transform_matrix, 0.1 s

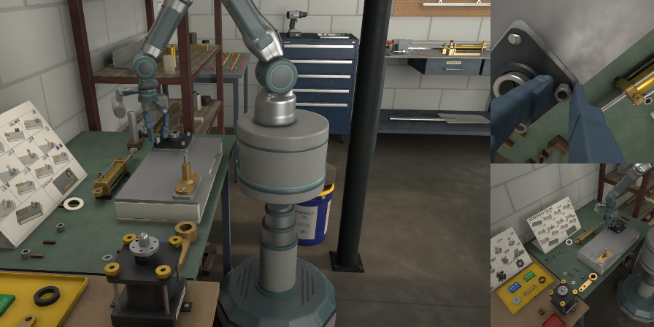R 444 169 936, -2 -1 -100, 83 56 -2, 28. Base. Camera -32 1458 1441, 11 -91 -41, -99 -12 0
matrix: -0.557 0.831 -0.016 0.444 0.831 0.557 -0.009 0.169 0.002 -0.018 -1.000 0.936; gripper: 0.028
base: 0.000 0.000 0.000

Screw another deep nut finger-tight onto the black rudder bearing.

matrix: -0.886 0.464 -0.014 0.439 0.464 0.886 -0.008 0.173 0.009 -0.014 -1.000 0.936
